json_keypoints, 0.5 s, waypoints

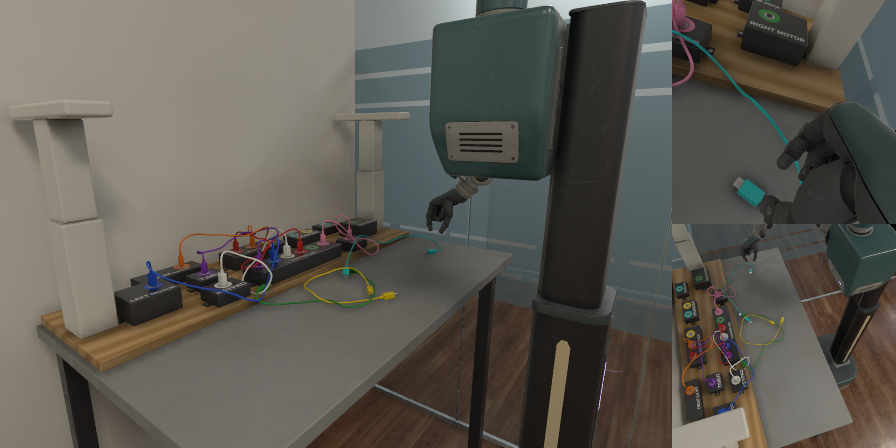R 350 -484 83, 8 27 -96, 97 -26 0, 14, tips 15 26 124, 15 68 125, 7 43 74, -10 40 66, -22 38 60. Base. Camera -170 703 402, 60 -77 -23, -79 -61 -1
{"arm": {"points": [341.4, -516.3, 198.5, 333.8, -479.7, 83.1, 367.1, -488.7, 83.3], "thumb": [15.1, 26.1, 124.2], "index": [15.2, 68.1, 125.4], "middle": [6.6, 43.0, 73.5], "ring": [-10.0, 40.5, 65.7], "little": [-21.6, 38.5, 59.7]}, "base": [0.0, 0.0, 0.000]}

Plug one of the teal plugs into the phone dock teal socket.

{"arm": {"points": [339.4, -517.5, 168.6, 334.2, -478.4, 54.0, 367.0, -487.9, 54.3], "thumb": [15.1, 25.8, 124.1], "index": [15.2, 68.0, 125.2], "middle": [6.6, 42.8, 73.5], "ring": [-10.1, 40.4, 65.7], "little": [-21.3, 38.5, 59.7]}, "base": [0.0, 0.1, 0.000]}
